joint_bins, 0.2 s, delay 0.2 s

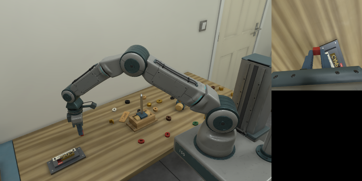R joints 45 53 -1 73 2 54 -31, 505 -449 105, 0 0 -100, 27 96 0, 19. Torso joints 559. Base. Camera 632 358 769, -43 -75 -50, -86 51 -4

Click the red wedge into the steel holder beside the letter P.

119 145 133 97 124 142 119 0 128 128 128 128
